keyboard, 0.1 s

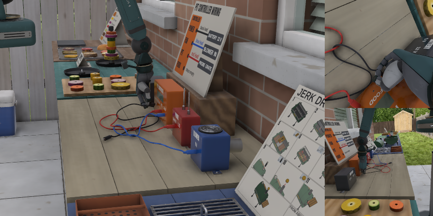R -46 484 1768, 32 79 -52, -21 60 77, 0, tips 19 39 105, 20 54 107, 6 43 65. Base. Camera 514, 0 26 96, 100 -1 0

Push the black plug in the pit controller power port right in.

> thumb 0 1 0
